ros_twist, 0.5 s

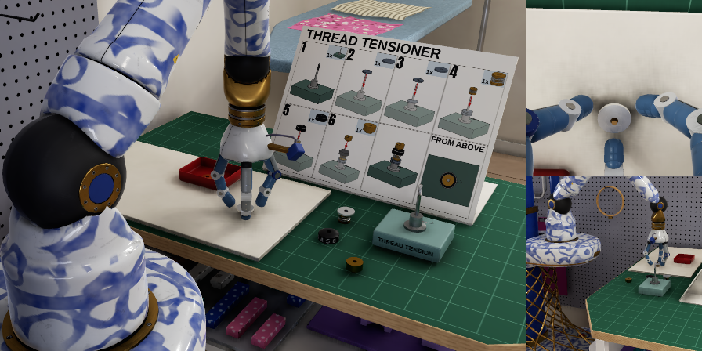R 515 67 31, 0 0 -100, -88 48 0, 43, tips 0 -29 147, 26 15 147, -26 14 146. Base. Camera -349 -438 551, 80 43 -42, 49 -87 2

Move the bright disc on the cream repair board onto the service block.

twist: {linear: {x: -0.001, y: -0.001, z: -0.007}, angular: {x: 0.00, y: 0.00, z: 0.00}}
gripper: {position: 0.034}
thumb: {thumb_x: 0.000, thumb_y: 0.010, thumb_z: 0.000}
index: {index_x: -0.008, index_y: -0.006, index_z: 0.000}
middle: {middle_x: 0.008, middle_y: -0.004, middle_z: 0.000}
cmd_vel: {linear: {x: 0.000, y: 0.000}, angular: {z: 0.000}}
